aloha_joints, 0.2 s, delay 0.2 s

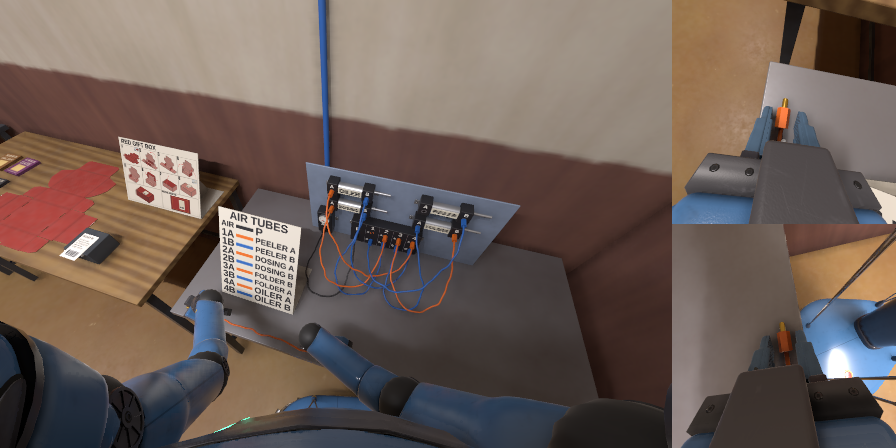R joints -52 13 50 -15 -100 159, 279 -56 770, -17 -62 -77, -96 26 0, 31. L joints 31 13 49 -44 -40 74, 443 548 768, 16 62 -76, 97 -26 0, 31. Torso joints 802. Base. Camera 106 3 1722, 62 3 -78, 4 -100 0
[0.536, 0.222, 0.863, -0.774, -0.702, 1.283, 0.33, -0.900, 0.219, 0.873, -0.261, -1.743, 2.781, 0.33, 0.802, 0.000, 0.000, 0.000]

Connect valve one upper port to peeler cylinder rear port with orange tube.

[0.537, 0.220, 0.866, -0.773, -0.703, 1.281, 0.00, -0.901, 0.219, 0.873, -0.260, -1.743, 2.781, 0.00, 0.802, 0.000, 0.000, 0.000]
